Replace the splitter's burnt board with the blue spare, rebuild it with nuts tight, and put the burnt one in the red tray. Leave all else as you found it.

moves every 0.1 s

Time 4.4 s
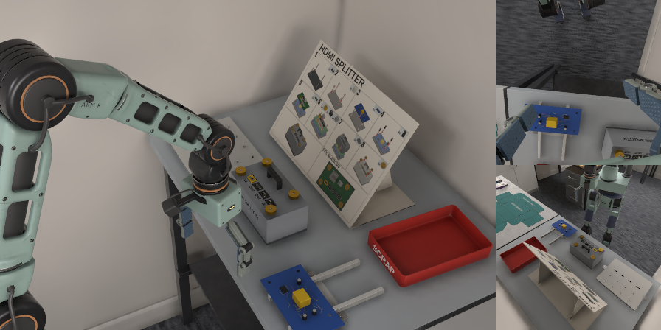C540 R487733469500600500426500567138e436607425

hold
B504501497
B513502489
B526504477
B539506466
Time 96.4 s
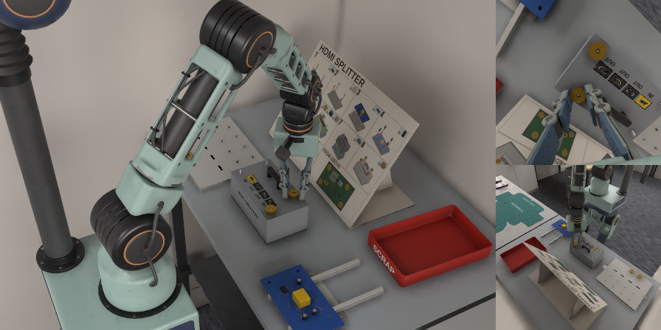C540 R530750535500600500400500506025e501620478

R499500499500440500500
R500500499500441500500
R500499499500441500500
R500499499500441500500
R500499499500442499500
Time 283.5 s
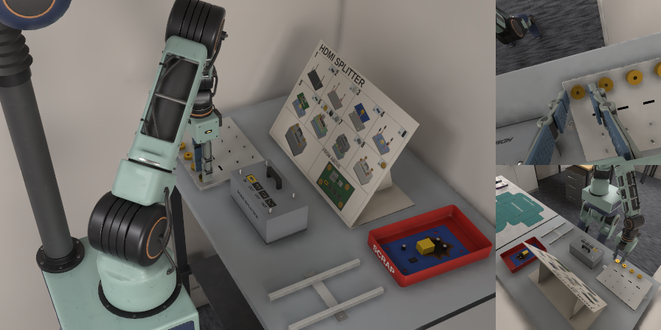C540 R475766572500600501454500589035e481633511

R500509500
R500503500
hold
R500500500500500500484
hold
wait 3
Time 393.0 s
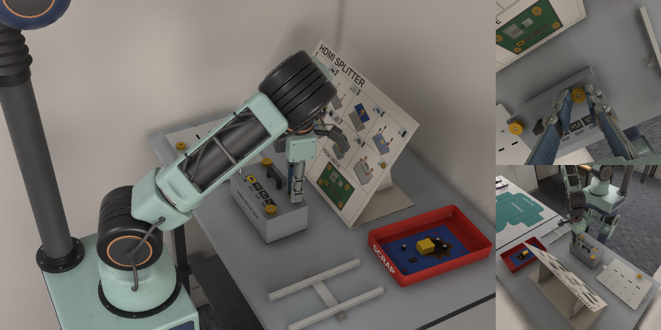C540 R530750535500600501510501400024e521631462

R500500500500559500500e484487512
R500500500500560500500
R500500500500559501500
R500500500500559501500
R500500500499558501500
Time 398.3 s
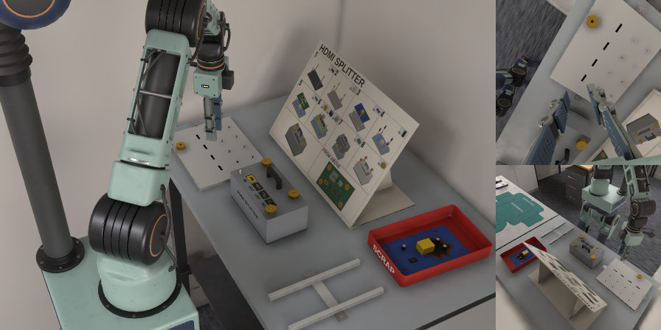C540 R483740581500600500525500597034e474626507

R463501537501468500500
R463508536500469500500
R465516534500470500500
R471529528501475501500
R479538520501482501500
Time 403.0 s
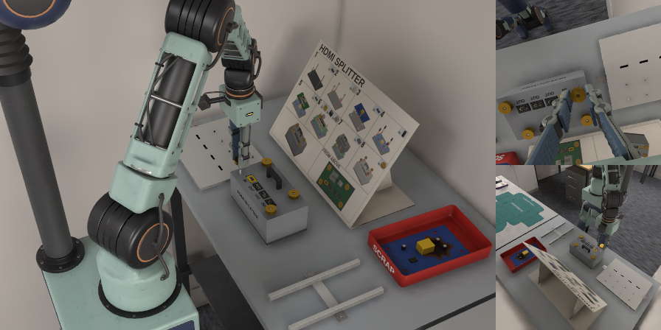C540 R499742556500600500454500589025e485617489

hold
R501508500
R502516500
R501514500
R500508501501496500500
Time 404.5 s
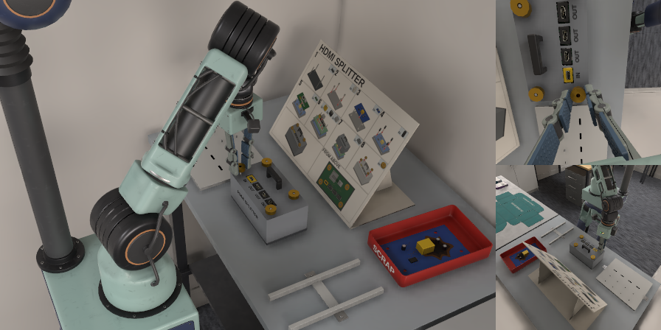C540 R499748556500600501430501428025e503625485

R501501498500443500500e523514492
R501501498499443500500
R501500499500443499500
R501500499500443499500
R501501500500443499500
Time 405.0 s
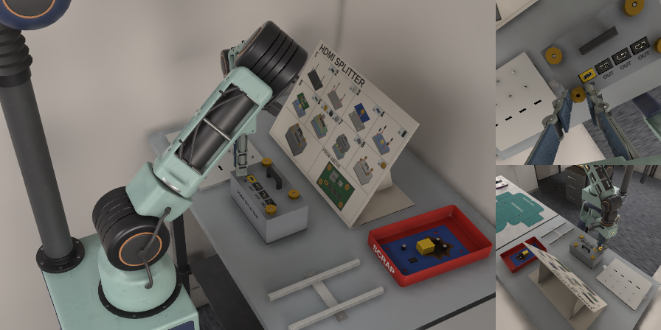C540 R499748556500600501531501405025e514632482

R501501500500442500500e521519495
R501500500500443500500
R500500499500447500500
R500501499500468499500
R500501500500488500500
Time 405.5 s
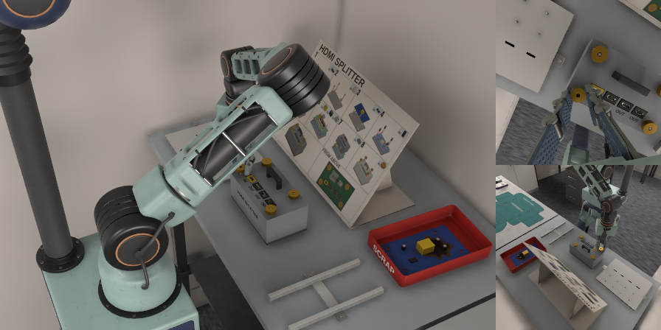C540 R499748556500600500594500466025e522640480

R500500500
hold
hold
R500502500
R500505500500504500500
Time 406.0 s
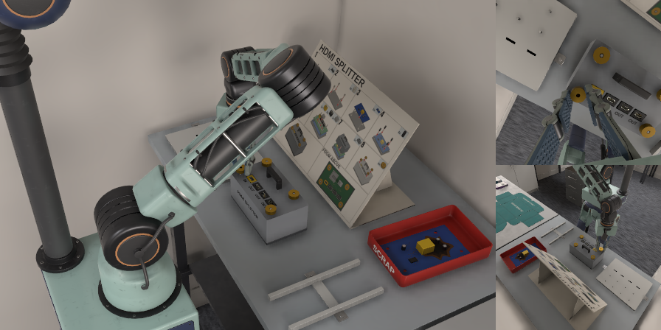C540 R499749556500600500595500470025e522641480

R500505500500525500500e496496502
R500502500500547500500e489488503
R500501500500557500500
R500501500500560501500
R500501500500560501500
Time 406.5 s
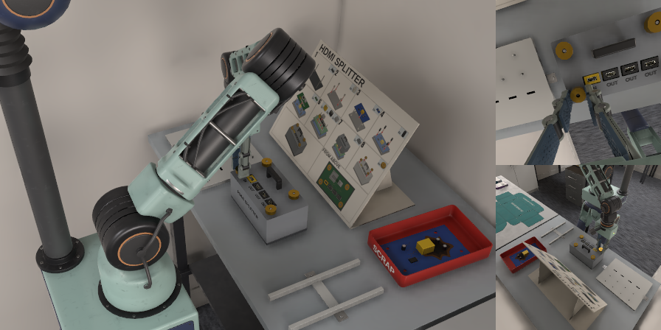C540 R499750556499600501533501406025e516635482

R500501500500560500500
R500501500499559500500e482488508
R500501500499559501500
R500501500500559501500
R500501500499558500500
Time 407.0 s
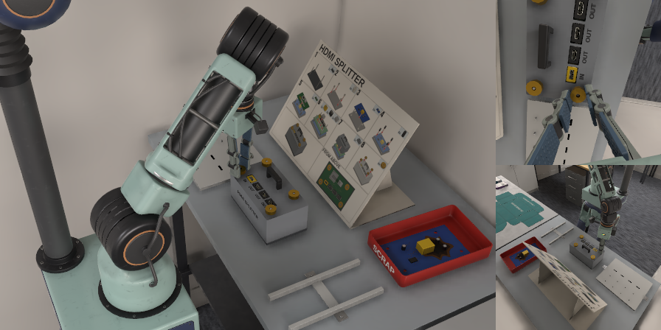C540 R499750556500600501429501430025e505627485

R500501500499558500500
R500501500499559501500
R500501500500560501500
R500501500500560501500
R500501500500559501500e485496507
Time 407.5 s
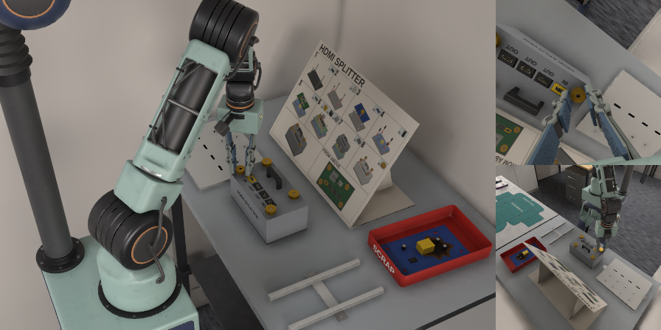C540 R499750556500600501406500534025e494622490

R501501500500558501500
R501501500500558501500
R500501500499559501500
R500501500499559500500
R500501500500559500500
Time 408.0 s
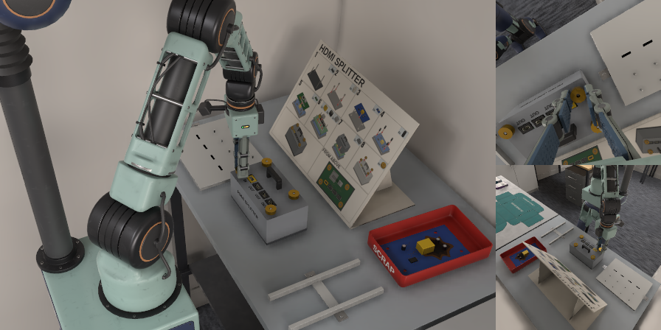C540 R499750556500600500489500599024e485620493

R500501500500559500500
R500501500500559500500
R500501500500559500500
R500501500500554500510e488500505
R500501500500534500506
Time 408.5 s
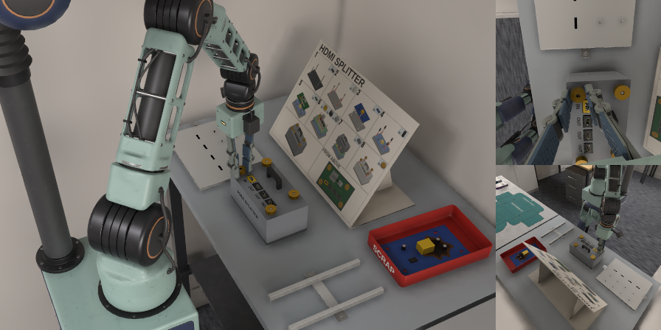C540 R499750556500600501577499564025e476619496

R501501500500512500500
hold
hold
hold
hold
R499500500500475500500
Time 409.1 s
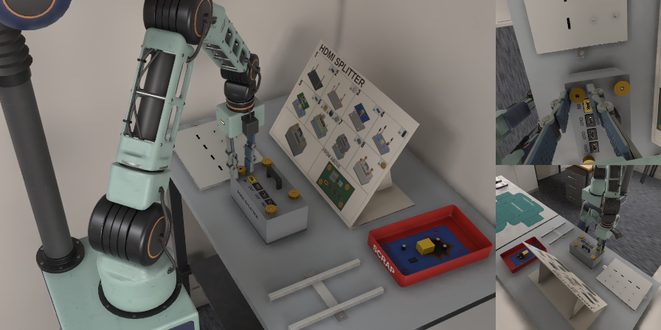C540 R499750556500600501580499560031e475619497

R499500500500450500500
R501500500500442500500
R500500501500441500500
R500499501500441499500
R500499500500441499500
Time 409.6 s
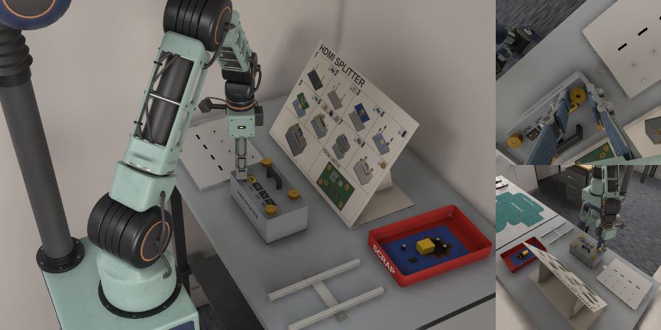C540 R499750556500600501483499599031e483620494

R499500500500442500500
R500500500500441500500
R500500500500441500500e520505492
R499500500500441499500
R500499500500442499500
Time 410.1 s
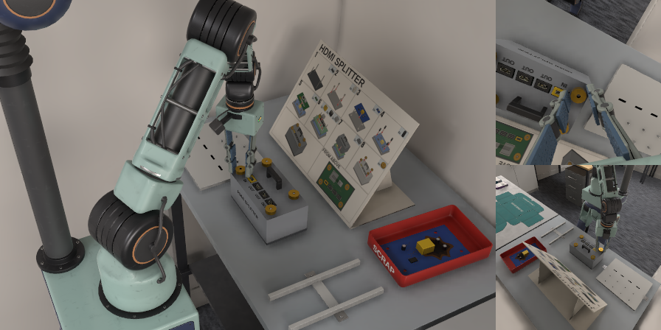C540 R499750556500600501408500538031e493622490

R500500500500440500500
R500500500500440500500
R500500500500441500500e521509492
R499500500500441499500
R500500499500441499500
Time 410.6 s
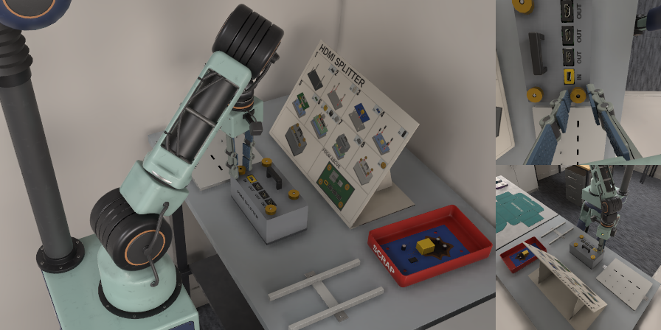C540 R499750556500600500434501425031e503626486

R500500500500441500500
R500500499500441500500e523515492
R501500500500441500500
R501500500500441499500
R500500500501441499500
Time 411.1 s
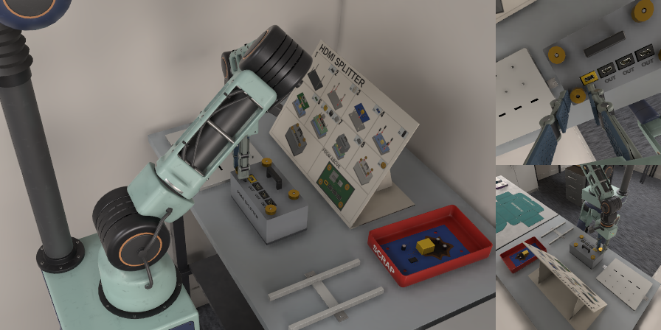C540 R499749556500600500529500404031e514634482

R500500500500441500500
R500500500500441500500
R500500501500445500488e517518495
R500500500500466499500
R500500500
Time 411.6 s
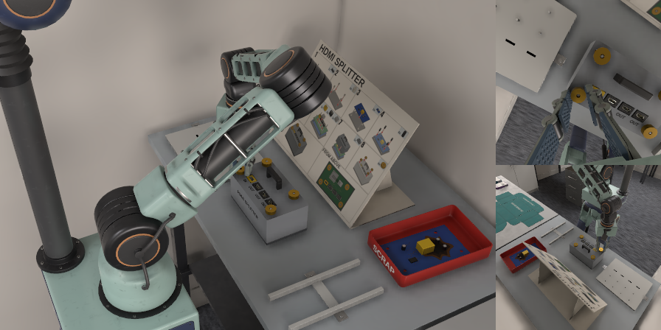C540 R499749556500600501596500470025e523642480

R501500500500499500500
R501500500500504500500
R500500500500525500500
R500500499500548501500
R500500499500558501500e485484504
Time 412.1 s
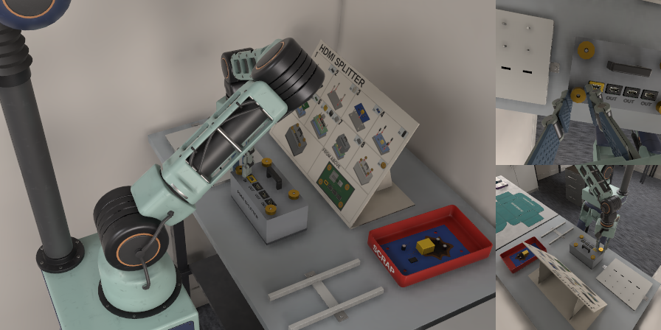C540 R499749556500600501579501438025e520638481

R500500500499559500500
R500500500499559500500
R500500500500559501500
R500500500500559500500
R499500500500560500500e481487507
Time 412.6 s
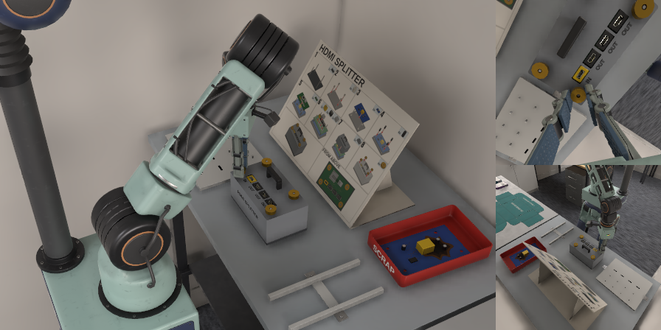C540 R499749556500600501467501405025e509629484

R499500500500558500500
R500500500500559501500
R500500500500560501500
R500500500499560501500
R500500501499559501500
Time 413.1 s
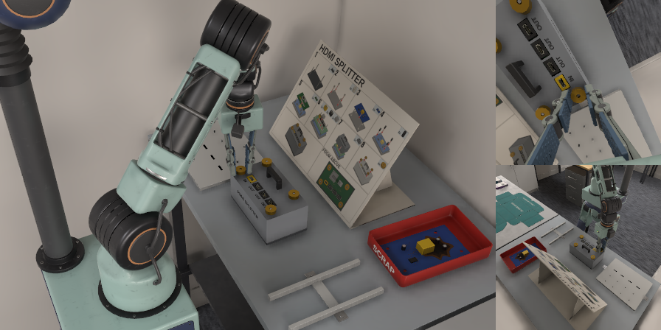C540 R499749556500600501401500489025e499623488

R500500501500558501500
R500500501500559500500
R500500501500559501500
R500500501500559501500e485496505
R500500501500559500500
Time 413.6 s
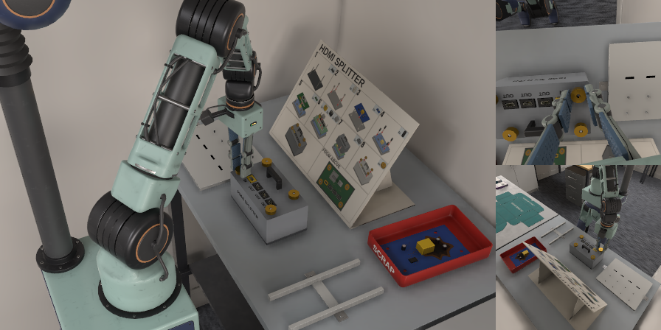C540 R499749556500600500438500578025e489620492

R500500501500560500500
R501500500500559500500
R501500500500559500500
R501500500500558500500
R501500500500558500500
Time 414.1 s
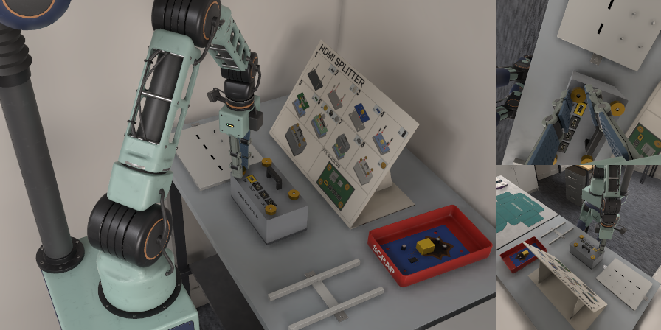C540 R499749556500600500544500590025e479619495

R501500500500555500510e488499505
R501500500500534500506
R501500500500512500500
hold
hold
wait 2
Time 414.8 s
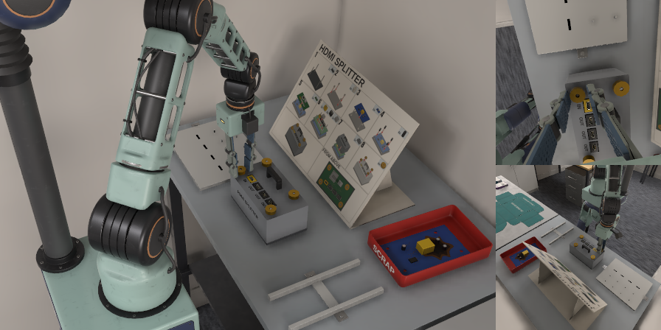C540 R499749556500600501583500555031e476619497

hold
R499501499
hold
hold
hold
R500500500500475500500
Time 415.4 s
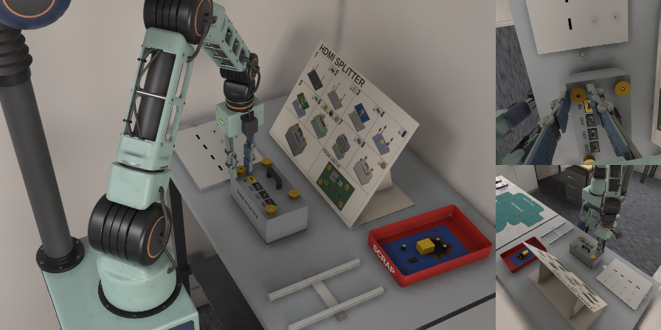C540 R499750556500600501580500560031e476619496

R500500500500450500500
R500500501500442500500
R500500501500441499500
R500500500500441499500
R500500500500441500500
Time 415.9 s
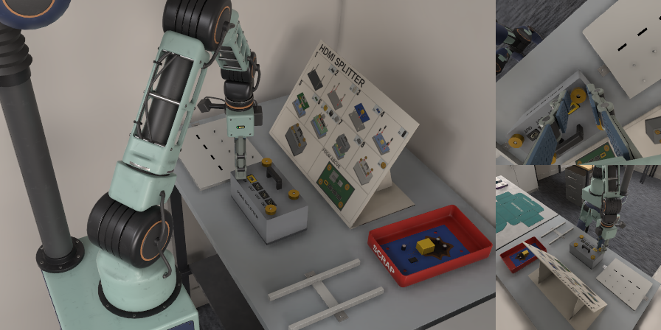C540 R499750556500600500483500598031e483619494

R500500500500441500500
R499500500500442500500
R499500500500442500500e520505492
R500500500500441499500
R501500500500441499500
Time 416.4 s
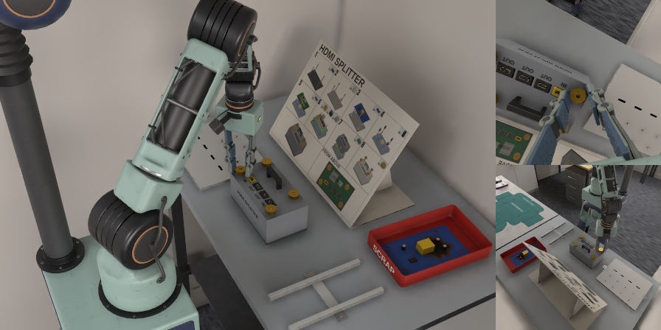C540 R499750556500600500404500527031e493622490

R499500500500441500500
R500500500500441500500
R500500499500441500500
R500500500500442500500e522511492
R500500500500441499500
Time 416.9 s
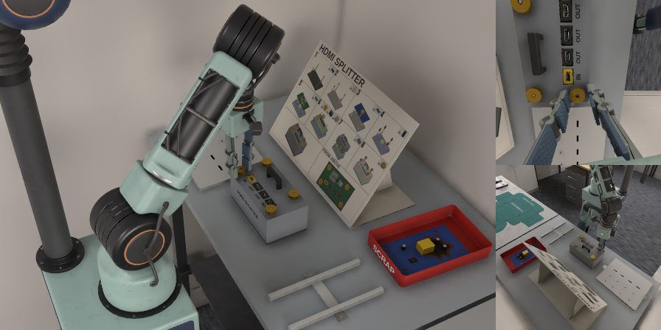C540 R499750556500600500434500425031e504626486

R500500500500441499500
R500500499500441500500
R500501499500441500500
R500501500501442500500e521516493
R500500500500442499500
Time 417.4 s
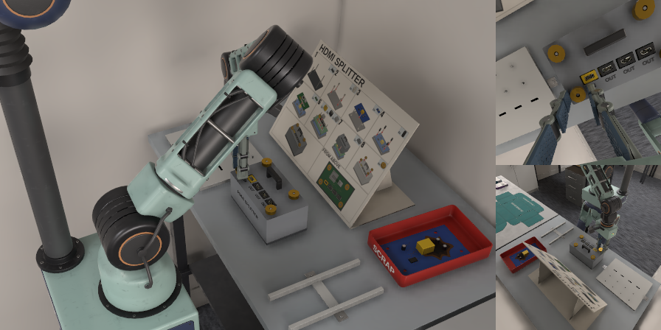C540 R499750556500600501539501408031e515633482

R501500500500441499500
R500500500500441500500
R500500500500445500488e517519494
R501500500500466500500
hold
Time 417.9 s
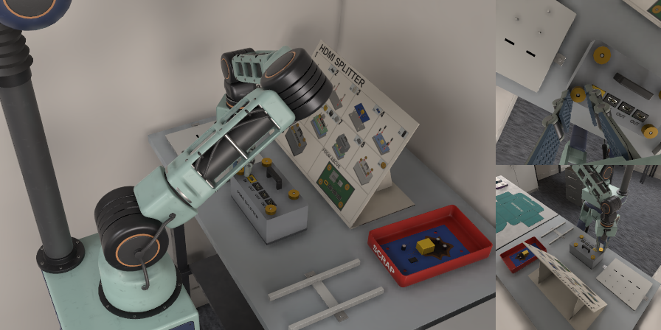C540 R499750556500600500595500470024e523642480

hold
R500500500500504500500
R500500500500525500500
R500500500500548500500
R500500500500557500500
